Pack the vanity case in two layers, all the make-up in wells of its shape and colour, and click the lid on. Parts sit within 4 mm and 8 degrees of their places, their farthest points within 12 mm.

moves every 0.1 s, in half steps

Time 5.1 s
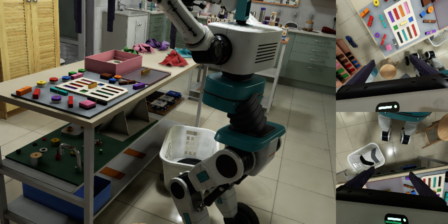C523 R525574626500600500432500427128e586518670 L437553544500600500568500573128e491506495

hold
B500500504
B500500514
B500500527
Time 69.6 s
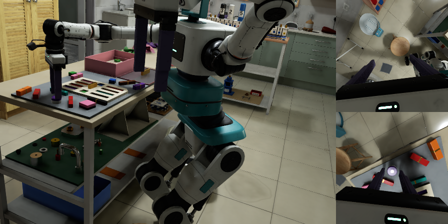C523 R399622545500600500447500585053e433564611 L494553408500600500462500593128e561506436

R500526500
R500512500
R500504500
R500500500500500500482
R500500500
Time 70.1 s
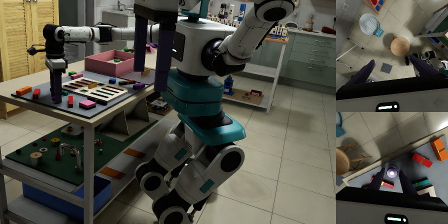C523 R399625545500600500447500585053e433566611 L494553408500600500462500593128e561506436

hold
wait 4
R500500500500500500496
hold
hold
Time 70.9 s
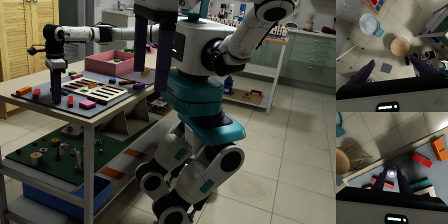C523 R399625545500600500447500585038e433566611 L494553408500600500462500593128e561506436

R500478500
R500454502
R501432512
R504426526
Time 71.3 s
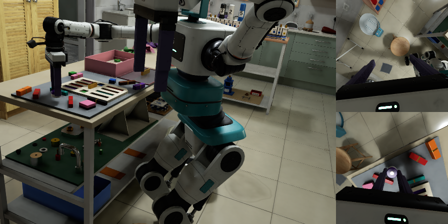C523 R399616546500600500447500585038e432562612 L494553408500600500462500593128e561506436

R506436547
R511454567e507466565
R513474587e516474581
R516488602e523490590
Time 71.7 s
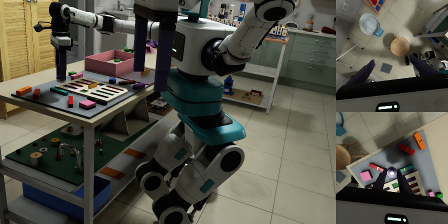C523 R401606560499600500447500585038e434555625 L494553408500600500462500593128e561505436

R518494608
R518494608
R518496606
R518496606
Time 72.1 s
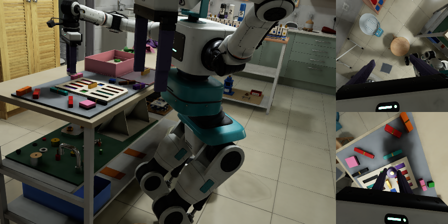C523 R405604584500600499447500585038e443556646 L494553408500600500462500593128e561505436

R518496608
R518496608
R518494608
R516494608
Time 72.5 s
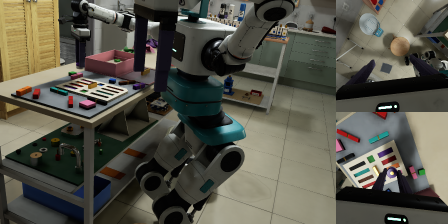C523 R408603607500600499447500585038e456556663 L494553408500600500462500593128e561505436

R516496608
R518496606
R518496606
R516494608
